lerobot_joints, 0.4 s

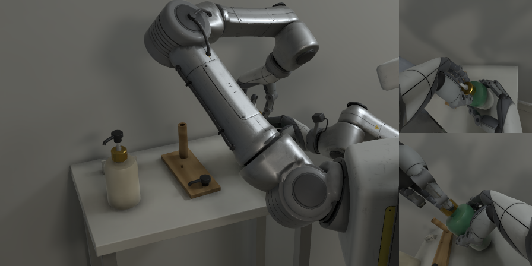R joints 53 10 -49 106 -163 50 -66, 512 294 78, -5 96 -26, 100 5 0, 71, tips 11 7 134, 25 93 135, 7 94 135, -10 95 131. L joints -48 146 61 109 -87 90 -62, 510 291 150, 0 -1 -100, -45 -90 1, 36, tips 15 -27 134, 26 -77 135, 6 -82 135, -11 -43 71. Torso joints 581. Camera -927 379 952, 86 3 -51, 2 -100 -3
{"right_j1.pos": 53.0, "right_j2.pos": 9.8, "right_j3.pos": -48.6, "right_j4.pos": 105.7, "right_j5.pos": -162.8, "right_j6.pos": 49.9, "right_j7.pos": -65.8, "right_grip.pos": 68, "right_thumb_x.pos": 11.4, "right_thumb_y.pos": 6.7, "right_thumb_z.pos": 134.0, "right_index_x.pos": 25.5, "right_index_y.pos": 92.7, "right_index_z.pos": 135.4, "right_middle_x.pos": 6.7, "right_middle_y.pos": 94.1, "right_middle_z.pos": 135.3, "right_ring_x.pos": -10.5, "right_ring_y.pos": 95.0, "right_ring_z.pos": 131.1, "left_j1.pos": -48.4, "left_j2.pos": 145.8, "left_j3.pos": 61.3, "left_j4.pos": 109.2, "left_j5.pos": -87.4, "left_j6.pos": 89.6, "left_j7.pos": -62.4, "left_grip.pos": 34, "left_thumb_x.pos": 14.8, "left_thumb_y.pos": -27.3, "left_thumb_z.pos": 133.8, "left_index_x.pos": 25.8, "left_index_y.pos": -76.6, "left_index_z.pos": 135.4, "left_middle_x.pos": 6.5, "left_middle_y.pos": -81.8, "left_middle_z.pos": 135.1, "left_ring_x.pos": -10.7, "left_ring_y.pos": -43.4, "left_ring_z.pos": 71.3, "t1.pos": 580.6}

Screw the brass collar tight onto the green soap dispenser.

{"right_j1.pos": 53.0, "right_j2.pos": 9.9, "right_j3.pos": -48.6, "right_j4.pos": 105.9, "right_j5.pos": -162.9, "right_j6.pos": 49.9, "right_j7.pos": -65.8, "right_grip.pos": 54, "right_thumb_x.pos": 7.4, "right_thumb_y.pos": 37.7, "right_thumb_z.pos": 130.1, "right_index_x.pos": 24.3, "right_index_y.pos": 77.0, "right_index_z.pos": 134.5, "right_middle_x.pos": 6.5, "right_middle_y.pos": 84.9, "right_middle_z.pos": 134.2, "right_ring_x.pos": -10.3, "right_ring_y.pos": 90.1, "right_ring_z.pos": 131.1, "left_j1.pos": -64.9, "left_j2.pos": 145.7, "left_j3.pos": 81.1, "left_j4.pos": 105.4, "left_j5.pos": -91.6, "left_j6.pos": 105.1, "left_j7.pos": -54.3, "left_grip.pos": 34, "left_thumb_x.pos": 15.6, "left_thumb_y.pos": -29.1, "left_thumb_z.pos": 133.8, "left_index_x.pos": 25.7, "left_index_y.pos": -76.0, "left_index_z.pos": 134.9, "left_middle_x.pos": 6.5, "left_middle_y.pos": -81.0, "left_middle_z.pos": 134.5, "left_ring_x.pos": -10.8, "left_ring_y.pos": -43.4, "left_ring_z.pos": 71.5, "t1.pos": 580.7}
